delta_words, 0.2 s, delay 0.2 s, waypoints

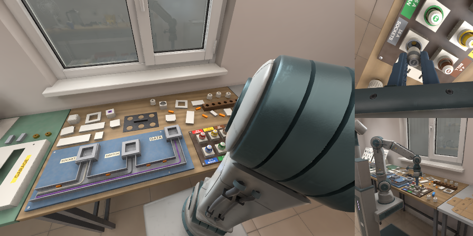R 264 455 349, 0 100 0, -77 0 64, 19. Base. Camera 550, 0 70 71, 100 0 0

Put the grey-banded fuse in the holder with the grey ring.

R down 16 tipaway 0 close 19
